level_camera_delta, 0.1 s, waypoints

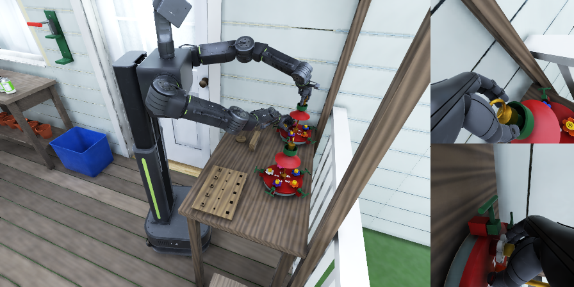R 413 725 1047, 69 70 -17, 30 -6 95, 45, tips 8 12 104, 14 70 105, 3 69 105, -10 70 102, -23 71 92. L 453 545 1031, 0 100 -1, -64 0 -77, 36, tips 13 -15 105, 20 -64 106, 5 -63 105, -8 -33 55, -18 -33 49. Base. Camera 774, 0 62 78, 100 0 0

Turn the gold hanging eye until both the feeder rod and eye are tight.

R500507498499501501501t504499500i504499501m500500500r500500500l500501500 L499502499501493501501t500500500i500500500m500500500r500500500l500500501 B500500500
